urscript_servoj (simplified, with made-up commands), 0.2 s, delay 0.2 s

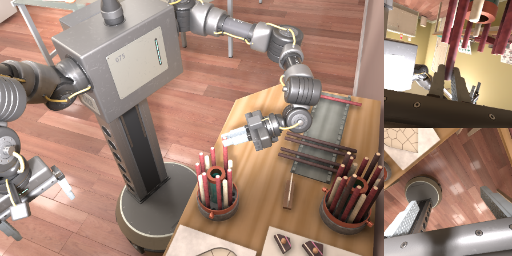R joints -13 140 17 102 -75 46 122, 420 -479 1248, 0 0 -100, 0 -100 0, 110. L joints 82 21 -83 74 -62 64 31, 484 8 1086, -62 -74 -25, 77 -64 0, 13. Torso joints 763. Base. Camera 901 -459 1813, -53 44 -73, 71 70 -10
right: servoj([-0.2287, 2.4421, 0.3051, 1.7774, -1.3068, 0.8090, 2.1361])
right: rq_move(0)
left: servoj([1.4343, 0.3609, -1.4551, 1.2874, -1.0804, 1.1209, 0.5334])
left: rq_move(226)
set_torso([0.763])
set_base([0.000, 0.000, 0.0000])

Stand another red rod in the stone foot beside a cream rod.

left: servoj([1.4187, 0.3533, -1.4834, 1.2647, -1.0704, 1.1322, 0.5045])
left: rq_move(255)
set_base([0.000, 0.000, -0.0006])
